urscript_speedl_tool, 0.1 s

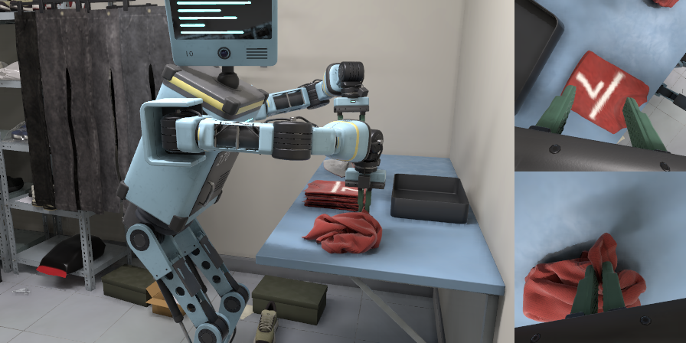R 317 459 1340, 1 100 -2, 95 -1 -32, 7. L 321 275 1605, 2 98 -18, -100 1 -6, 59. Base. Camera 1361, 0 25 97, 100 0 0

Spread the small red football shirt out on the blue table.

speedl(in_tool([-0.019, -0.019, -0.173, 0.07, -0.04, 0.16]), a=5) # right
rq_move(245) # right
speedl(in_tool([0.000, 0.000, 0.000, 0.00, 0.00, 0.00]), a=5) # left
rq_move(118) # left
set_base([0.000, 0.000, 0.00])
